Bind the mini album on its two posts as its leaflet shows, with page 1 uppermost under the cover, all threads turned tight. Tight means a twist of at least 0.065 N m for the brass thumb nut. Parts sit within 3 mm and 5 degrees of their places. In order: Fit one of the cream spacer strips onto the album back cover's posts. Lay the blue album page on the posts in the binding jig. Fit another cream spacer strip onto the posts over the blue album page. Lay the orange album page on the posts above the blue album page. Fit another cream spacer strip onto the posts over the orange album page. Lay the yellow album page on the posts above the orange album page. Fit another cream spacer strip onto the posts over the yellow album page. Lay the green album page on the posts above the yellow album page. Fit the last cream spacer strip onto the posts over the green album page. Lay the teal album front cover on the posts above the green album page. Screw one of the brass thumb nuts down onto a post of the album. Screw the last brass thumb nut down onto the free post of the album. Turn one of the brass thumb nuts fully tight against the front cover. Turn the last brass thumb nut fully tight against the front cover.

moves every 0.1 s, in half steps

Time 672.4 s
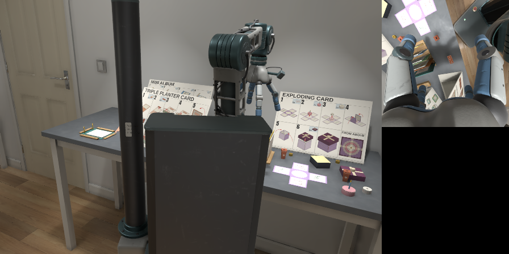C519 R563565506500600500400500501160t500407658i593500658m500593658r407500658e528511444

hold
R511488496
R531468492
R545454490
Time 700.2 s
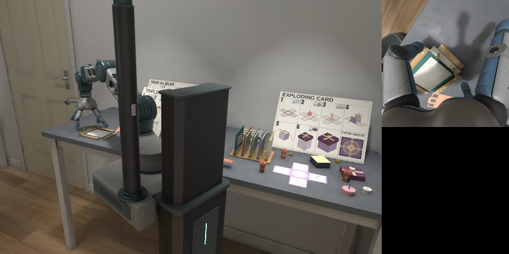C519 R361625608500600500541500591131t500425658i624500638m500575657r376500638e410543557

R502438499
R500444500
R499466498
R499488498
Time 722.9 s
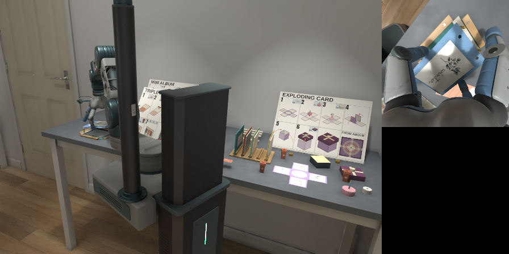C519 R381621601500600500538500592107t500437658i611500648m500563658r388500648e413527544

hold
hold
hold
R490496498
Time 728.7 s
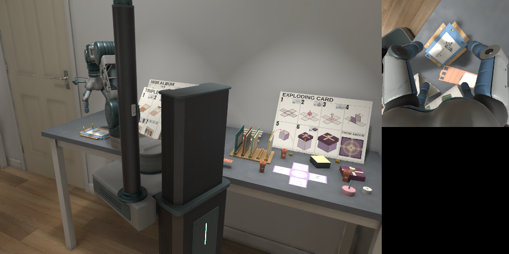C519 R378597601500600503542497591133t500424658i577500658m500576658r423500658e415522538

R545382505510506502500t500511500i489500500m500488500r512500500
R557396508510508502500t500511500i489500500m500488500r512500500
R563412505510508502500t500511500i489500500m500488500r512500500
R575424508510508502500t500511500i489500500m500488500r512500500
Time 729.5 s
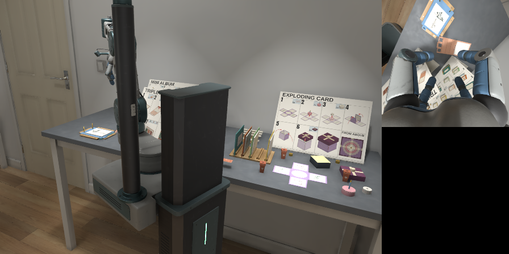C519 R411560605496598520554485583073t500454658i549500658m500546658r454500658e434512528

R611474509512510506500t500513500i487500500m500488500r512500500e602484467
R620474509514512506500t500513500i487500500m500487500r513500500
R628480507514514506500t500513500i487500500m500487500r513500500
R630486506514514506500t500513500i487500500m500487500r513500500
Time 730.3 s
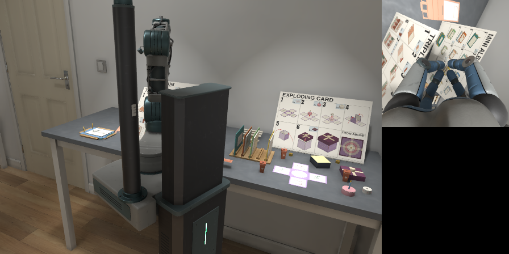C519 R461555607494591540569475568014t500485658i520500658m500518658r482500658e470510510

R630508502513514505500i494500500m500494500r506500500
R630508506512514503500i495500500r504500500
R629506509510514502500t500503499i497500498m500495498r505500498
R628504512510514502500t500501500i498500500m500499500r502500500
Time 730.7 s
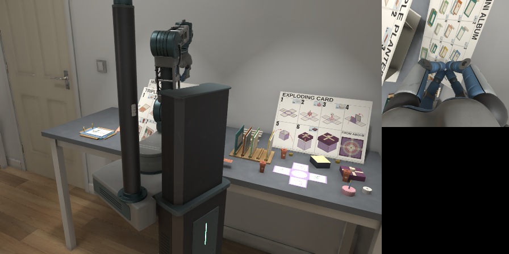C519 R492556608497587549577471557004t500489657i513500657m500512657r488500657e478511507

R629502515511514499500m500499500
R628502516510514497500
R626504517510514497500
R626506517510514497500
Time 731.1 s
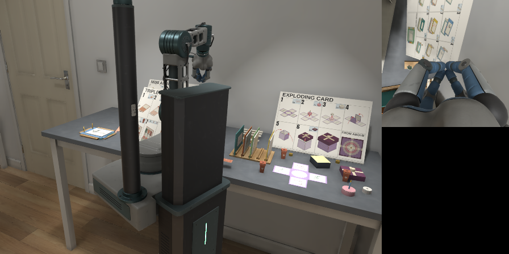C519 R516557611502584555581467548005t500488658i513500658m500512658r487500658e487510510

R629510518509514496500
R627512519508512494500
R625518520508512494500
R622526519508510494500
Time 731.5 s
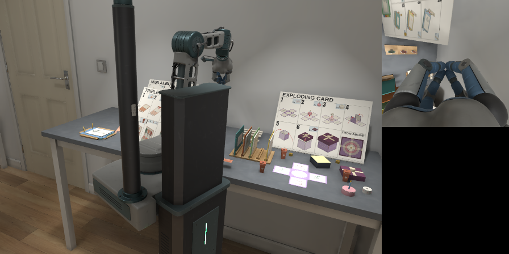C519 R543560615510580559584462539005t500488658i513500658m500512658r487500658e498510517

R620534520508510494500
R619542521507510492500
R613554519507510492500
R608564517507508492500
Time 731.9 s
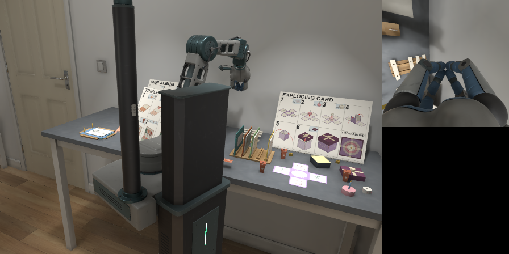C519 R571570619518576562584456530005t500488658i513500658m500512658r487500658e511514525

R599578517506508495500
R587592516506508495500
R570604513506506495500
R554612512506506495500
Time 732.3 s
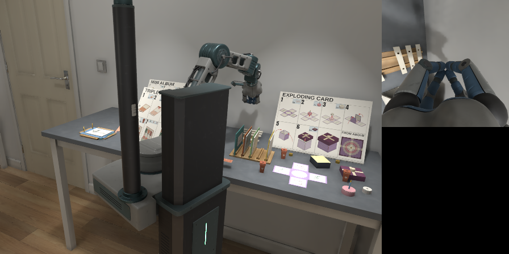C519 R590590621523573564584452524005t500488658i513500658m500512658r487500658e524521531

R539620508505506497500
R525620506505504497500
R511600504
R503574501
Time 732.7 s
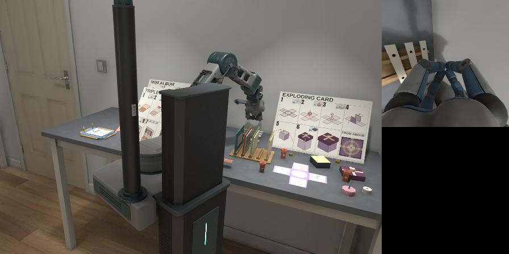C519 R595611622526571566584450521005t500488658i513500658m500512658r487500658e533529537

R496540502
hold
hold
hold
hold
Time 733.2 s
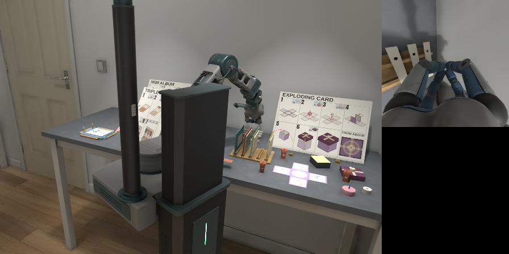C519 R595616622526571566584450521005t500488658i513500658m500512658r487500658e534531538

R501522511
R503542521
R504548522
R505540515
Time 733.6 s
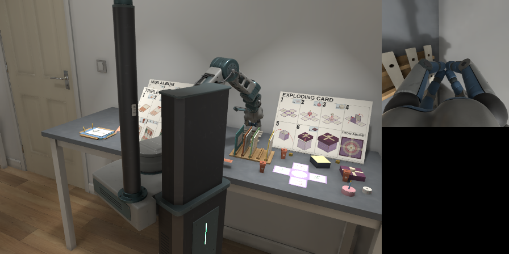C519 R595622625526571566584450521005t500488658i513500658m500512658r487500658e537536541

R503532505
R500524500
R497514490498500501500
R492506479495500503500
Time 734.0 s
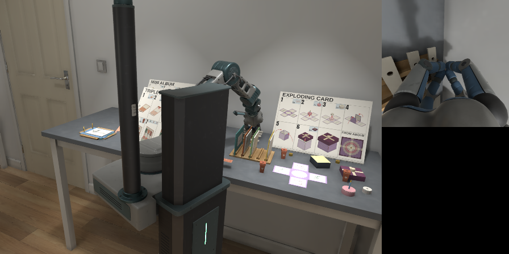C519 R596628626526571566584450521005t500488658i513500658m500512658r488500658e538539543

R489502468489502505500e498480486
R486502462481500507500
R485502459476500509500
R483500459474500510500r501500499
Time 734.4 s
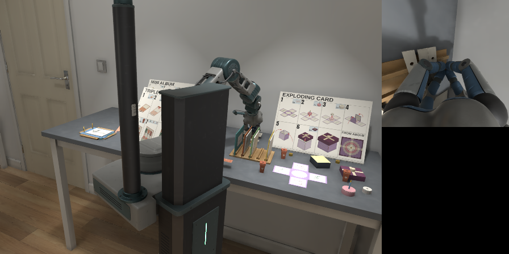C519 R593628618522579557586457526005t500488658i513500658m500512658r488500658e537535540

R484500461472500511500
R486500462472500511500
R488500466476500509500r501500500
R488500470481500507500
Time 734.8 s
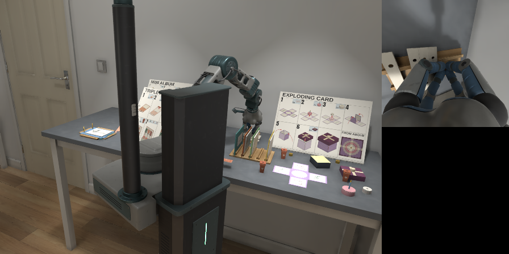C519 R589629610516590541589470533005t500488658i513500658m500512658r488500658e535533540

R490498474488500503500
R492498479492500502500
R497492490495500503500
R500484500495500503500
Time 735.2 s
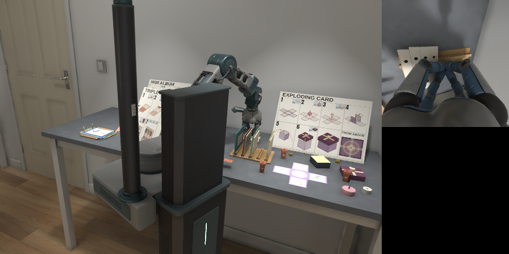C519 R588628605513593534590474535005t500488658i513500658m500512658r487500658e534532540

R502470504488500503500
R500456504481504507500t500495500i504500499m500505499r495500499
R497452499481522511500t500483500i516500499m500517499r483500499
R496456491484540512500t500477500i528500500m500528500r472500500
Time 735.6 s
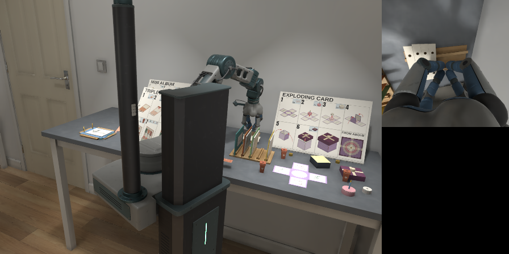C519 R588621606511596525592481534010t500485658i515500658m500515658r485500658e533533542

R494458487486550513500t500467500i536500500m500535500r465500500
R494458487486554513500t500463500i538500500m500538500r462500500
R495460485485554514500t500472499
R495460485485552514500t500485499
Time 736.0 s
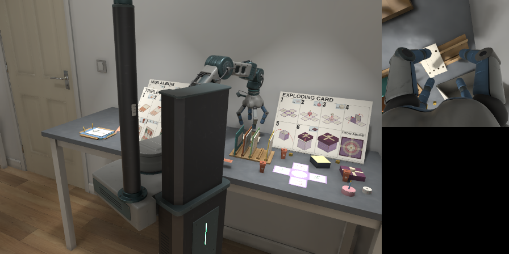C519 R586611602507599510600494495099t500440658i558500658m500558658r441500658e531534546

R496460487486552513500
R494462487486548511500
R494476492490530507500
hold
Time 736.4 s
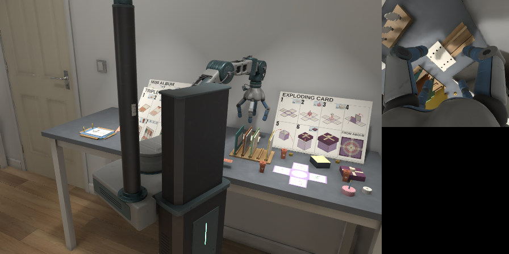C519 R585604599500600500593500464109t500436657i564500658m500564658r436500658e533539549

hold
hold
R500502500500500500500
hold
R502500499
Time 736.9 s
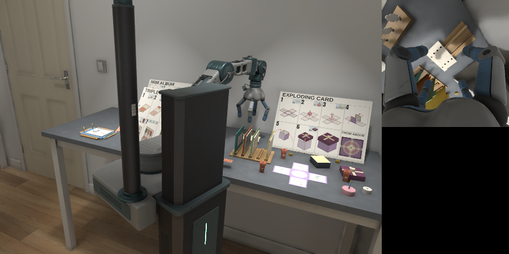C519 R585604599500600500593500463109t500436657i564500658m500564658r436500658e533540549

hold
hold
Rt500498500i504500500m500502500r496500500
Rt500491502i514500500m500509502r486500500
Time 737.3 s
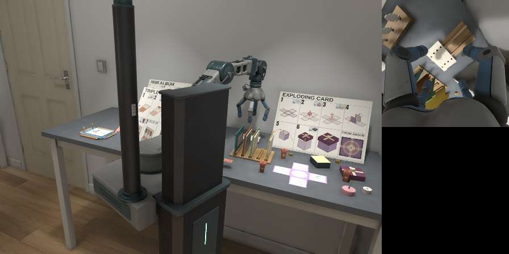C519 R585604599500600500593500463111t500435657i566500658m500565658r434500658e533540549

Rt500481502i538500494m500519502r462500494
Rt500479501i548500487m500524500r451500485
Rt500481498i543500482m500520498r458500482
Rt500489498i526500484m500512498r474500484
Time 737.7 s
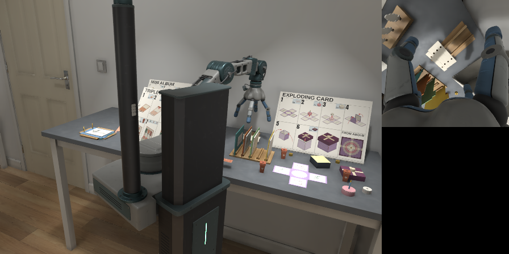C519 R585604599500600500593500463160t500410658i616500645m500590658r384500645e533540549

Ri512500490
Rr494500496
Rr499500499
R499502503t500512500i501500499m500488500r499500499
R501506506
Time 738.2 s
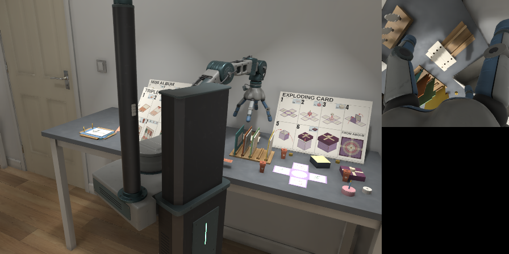C519 R585604599500600500593500463160t500410658i623500639m500591658r377500639e533540549

R502516508t500511500m500489500
R502526504t500511499m500490499
R500540500t500501500m500499500r500500501
R500552500t500501500i499500501m500498500r501500501
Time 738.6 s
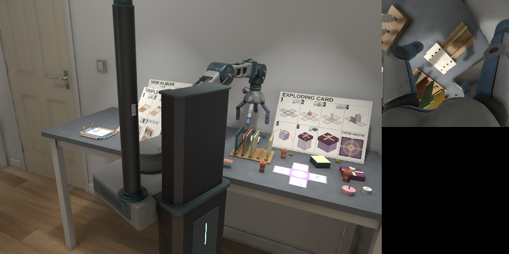C519 R585608600500600500593500463135t500424657i624500639m500578658r376500638e534542550

R498560501t500504500i501500499m500496500r500500501
R500560500t500505500m500496500
R499556498t500504500i501500499m500496500
R499552498
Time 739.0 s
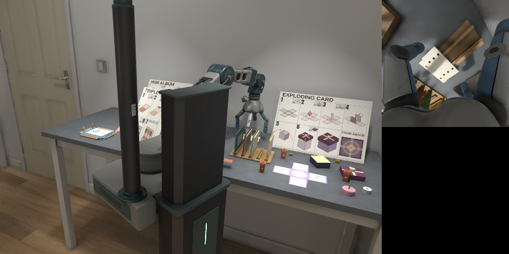C519 R585622600500600500593500463129t500427658i624500638m500575658r376500638e534544551

R500542500t500502500i498500502m500498500r502500501
R500534500i499500501m500498500r501500500
R500524500t500502500i498500502m500498500r502500502
R500516500t500499500i501500499m500499500r498500499
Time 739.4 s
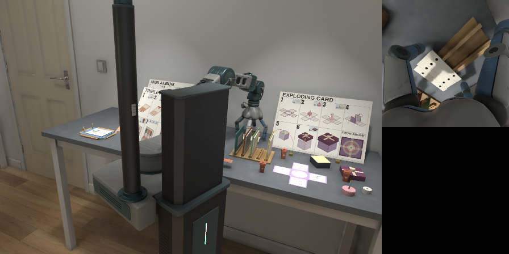C519 R585630600500600500593500463125t500429657i623500639m500573658r377500639e535546552

R500508500t500499500
hold
R500500500
Rt500506500m500495500
Rt500512500m500489500
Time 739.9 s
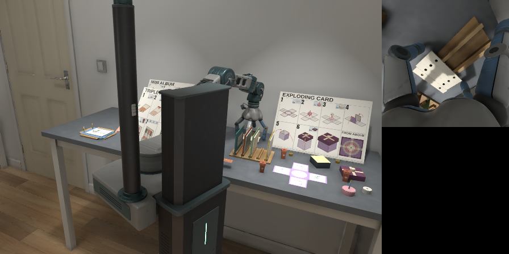C519 R585631600500600500593500463124t500429658i624500638m500572658r376500638e535547552

Rt500512500m500489500
Rt500501500m500499500
Rt500501500i499500501m500498500r502500502
Rt500502500i498500502m500497500
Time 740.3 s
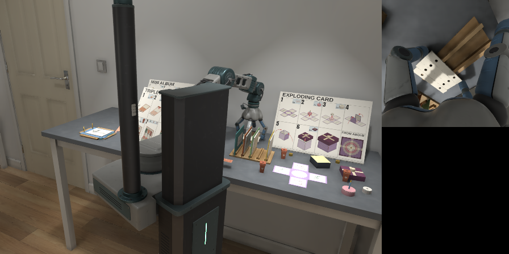C519 R585631600500600500593500463110t500437658i624500638m500565658r376500638e535547552

Ri497500502r503500502
Ri498500502r502500502
Ri498500502r503500502
Ri497500503r504500503
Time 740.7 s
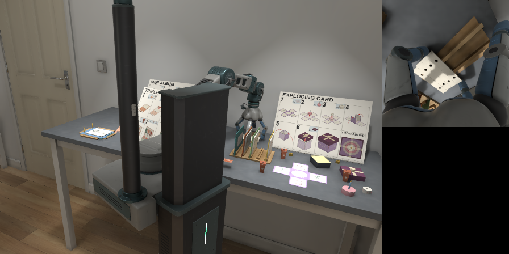C519 R585631600500600500593500463108t500438658i621500641m500565658r380500641e535547552

Ri498500501
hold
R500486500
R500460500
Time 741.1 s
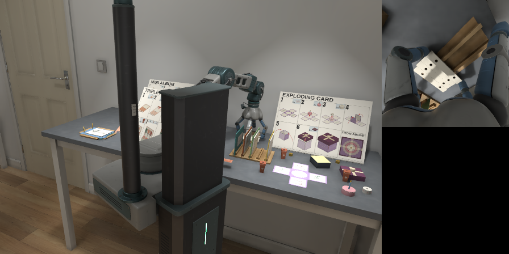C519 R585629600500600500593500463108t500438658i619500642m500565658r382500643e535546552

R500426500
R500398500e498476486
R497380499e501478488
R496374497498498501500
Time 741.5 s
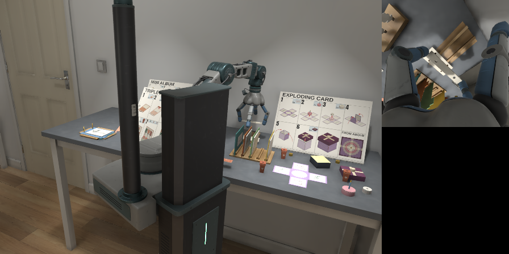C519 R585607600500600500593500463108t500438658i619500642m500565658r382500643e534541550

R485374496498494501500e503492492
R470378492501490502500e497482488
R452386483500488500500
R429396481498486501500
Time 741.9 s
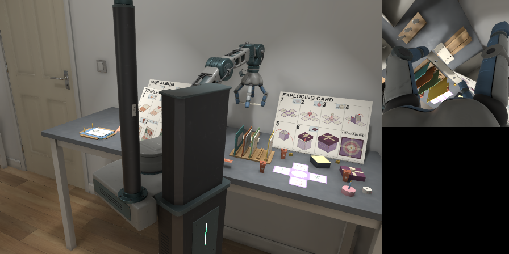C519 R580584599500600501595500469108t500438658i619500642m500565658r382500643e531536547

R409412477498484501500
R398428472499482503500
R389442467499482503500
R381454469498482501500
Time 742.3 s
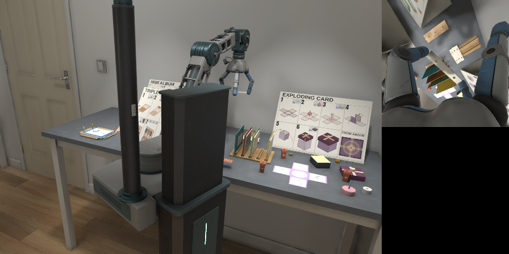C519 R556567593500600500599500483108t500438658i619500642m500565658r382500643e516520538

R379466469500480500500
R376474469501480502500e427462435
R375480467499480503500
R376484469498478501500
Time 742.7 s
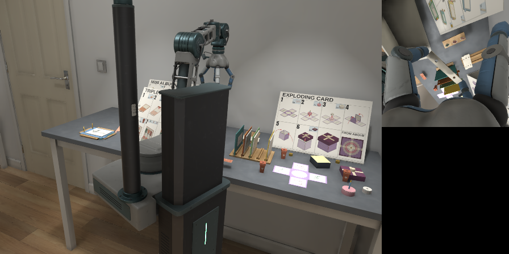C519 R530562586500600501600500498108t500438658i619500642m500565658r382500643e499511524

R373490470498476501500
R371494471499476503500
R373496472499476503500
R372498475498476501500
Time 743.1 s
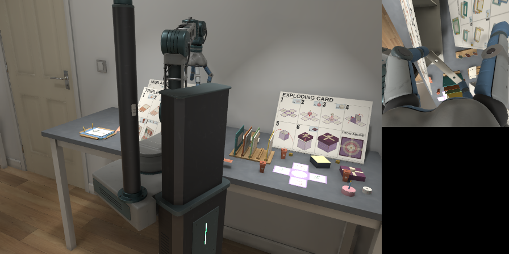C519 R503561581499600502599500515108t500438658i619500642m500565658r382500643e487510512

R372498477498476501500e471504463
R371498480498476501500e480504472
R371500485498476501500
R370500492501474502500
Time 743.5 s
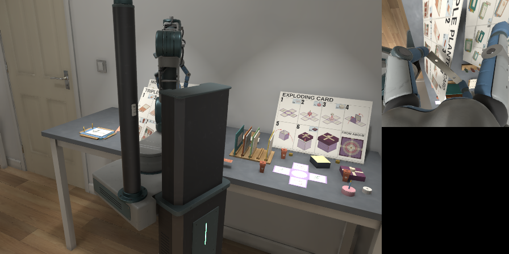C519 R476561577500600501595500532108t500438658i619500642m500565658r382500643e481510506

R369498505501474502500
R374496519500474500500
R376498533498476501500
R378500546498476501500
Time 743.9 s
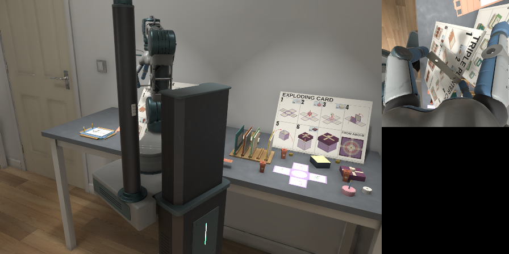C519 R453561581499600501588500547108t500438658i619500642m500565658r382500643e474510513

R379502549500476500500
R379502549502476499500
R379504545503476501500
R378508541501476502500
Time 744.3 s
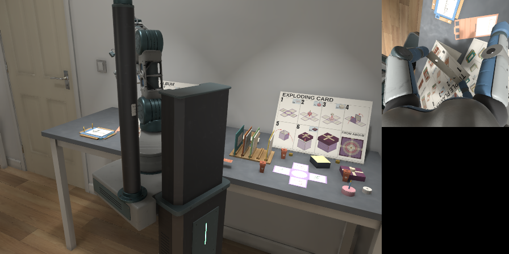C519 R424562592500600500577500564108t500438658i619500642m500565658r382500643e460510528

R376514537501476502500
R374518534500476500500
R377526530502478499500
R381536529503480501500
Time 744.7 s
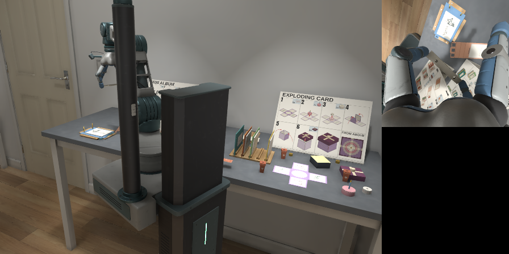C519 R401565599500600500567500574108t500438658i619500642m500565658r382500643e441515541

R384546527501480502500
R389558527501480502500
R397574525500482500500e425560538
R410586521502484499500e434560534
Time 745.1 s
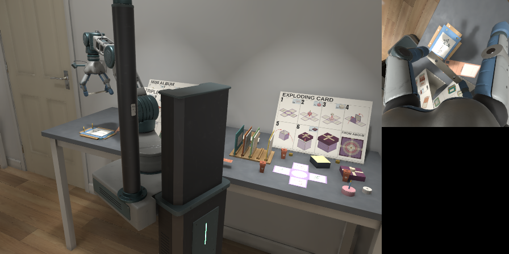C519 R375580604501600499554500584108t500438658i619500642m500565658r382500643e423527550

R425598519503484501500
R436610515501484502500
R454616511501486502500
R470620508501488502500
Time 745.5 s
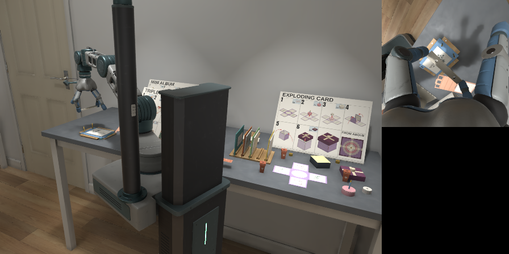C519 R363603607501600499545500589108t500438658i619500642m500565658r382500643e413537555

R483608506501490502500
R494584505501494502500
R500552504
R503522501
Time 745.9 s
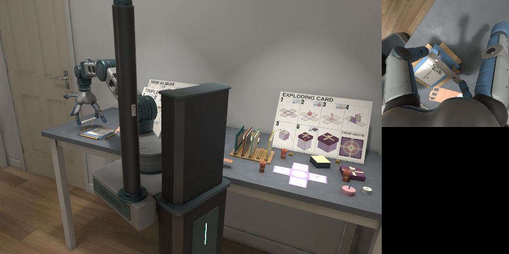C519 R361618608500600499541500591108t500438658i619500642m500565658r382500643e411542557

hold
hold
hold
R496508502500494500500
R492516502500488500500
